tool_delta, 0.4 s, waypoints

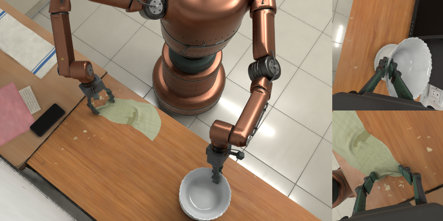R -298 1486 618, 19 96 -20, -75 1 -66, 85. L 213 1390 249, 4 88 -48, -58 -37 -72, 6. Camera 2257, 0 93 37, 100 0 0

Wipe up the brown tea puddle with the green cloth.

R478576497508499469498 L500501499499500499494
